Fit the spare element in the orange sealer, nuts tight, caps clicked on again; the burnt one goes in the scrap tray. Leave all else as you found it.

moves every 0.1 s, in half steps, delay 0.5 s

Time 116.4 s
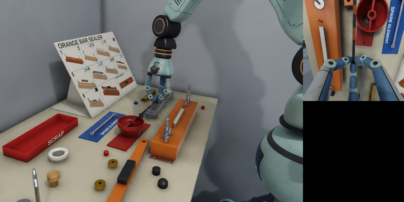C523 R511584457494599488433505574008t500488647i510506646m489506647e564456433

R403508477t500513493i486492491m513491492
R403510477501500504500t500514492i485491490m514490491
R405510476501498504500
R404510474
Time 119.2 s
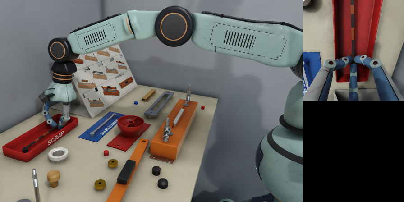C523 R431603435487599493430496571009t500488647i511505646m489506647e522517423

Rt500513493i487492492m512491492
Rt500514492i486491490m514490491
Rt500511495i488492493m511492494
R500500500t500503498i496497498m504497498
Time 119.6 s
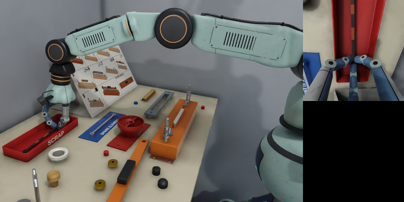C523 R431603435488599497430494571008t500488647i511505646m489506647e521518421

Rt500498500i501500500m499501500
R500500500t500497500i503501500m497502500
R500494500t500497500i503502500m497502500
R500470500
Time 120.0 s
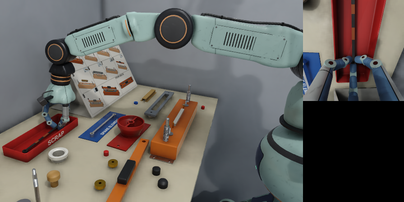C523 R431603435489599497430494571008t500488647i511506646m489505647e521518421

R500446500500498500500i501501500
R507444502499490498500
R512458504501480496500
R516478509504472492500
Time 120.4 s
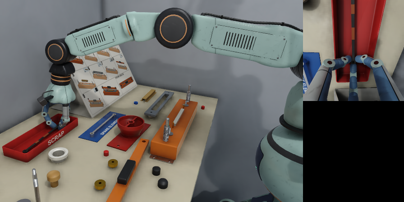C523 R432603435489599497430494571013t500485647i513507646m487507647e521518421

R520496510504466492500
R522508509503464490500
R522510509505466490500
R518512509506470492500
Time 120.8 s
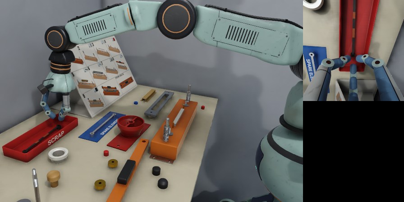C523 R433593435489599496426495567017t500484647i514508646m486508647e522512421

R512508504502478495500
R509506501501488497500
R503502501
hold
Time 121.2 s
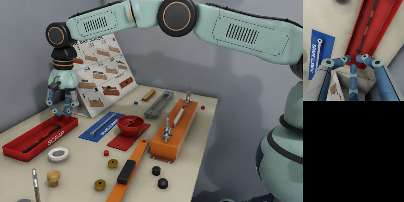C523 R437592437496600498411498546017t500484647i514508646m486508647e523510422

hold
Rt500499500i501501500m500501500
Rt500490503i508505503m492505503
Rt500469506i526516506m474516506
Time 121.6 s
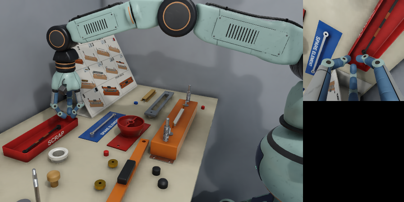C523 R440594438500600499406500533017t500484647i514508646m486508647e523510422

Rt500453504i544526504m456526503
Rt500448497i547527497m453527497
Rt500463494i533519494m467519494
hold
hold
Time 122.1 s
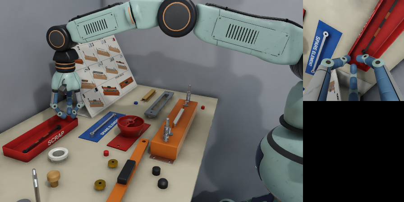C523 R439594438500600500406500533021t500481648i516509647m484509648e522511422

hold
R503470501t500506499i496498499m504497499
R507438502t500513499i490494499m510494499
R520414508
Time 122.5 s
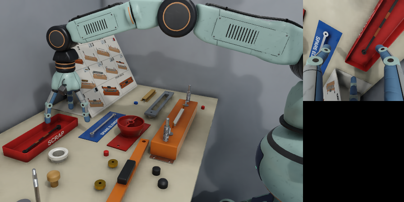C523 R439594438500600500406500533134t500424649i564537649m435538650e522511422

R535412515t500510500i491495500m509495500
R560436526t500507500i490494500m510494500
R583474532t500505500i489494500m510494500
R591516536t500505500i490494500m510495500
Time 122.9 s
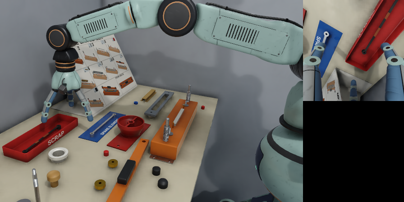C523 R440592438500600500406500533142t500419647i569540647m431540647e523509422

R584548534t500506500i490494500m510494500
R567570528501500497500t500508500i490494500m510494500
R549578519t500508500i490494498m510494499
R525572510t500509500i490494494m510494494
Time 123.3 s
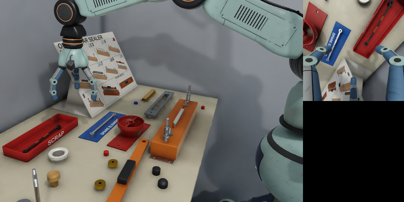C523 R448575442499600500406499533115t500434647i556533647m444533647e530490423

R510562503t500509500i490494490m510494490
R500536500t500509500i489494488m511494487
Rt500512494i490494492m510494491
Rt500512490i491495496m510495496
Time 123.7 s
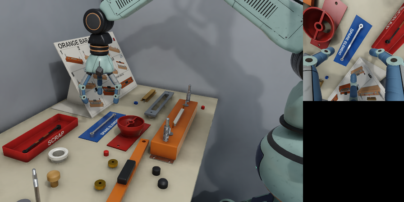C523 R465584450499600500406499533091t500441647i544525647m456525647e538478427

Rt500512488i492495499m509495499
Rt500511491i495497499m505497499
Rt500509496i496498500m504498500
Rt500506499
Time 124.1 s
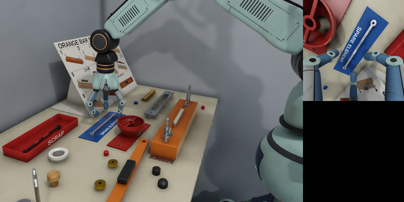C523 R469596451500600500406500533062t500453647i530517637m470517637e536483429

Rt500505500i498499500
Rt500504500m501499500
R500502500t500504499m501499499
R500520500t500504498i496498498m503498498
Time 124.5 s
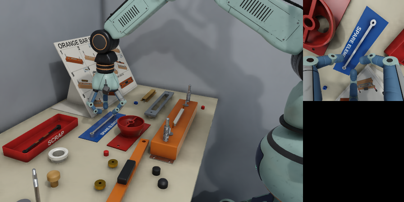C523 R468596451500600500406500533036t500469634i520511633m480512633e536483429

R500540500t500501499i499499499m501499499
R500546500t500501500i501500500m499500500
R500540500i502501501m498501501
R500524500
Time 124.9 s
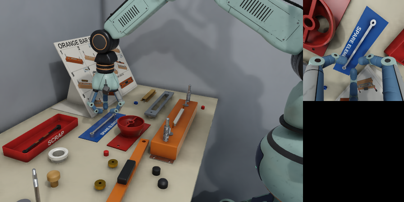C523 R468596451500600500406500533028t500476633i518510633m482511633e536483429

hold
hold
hold
Rt500505500i496498500m504498500
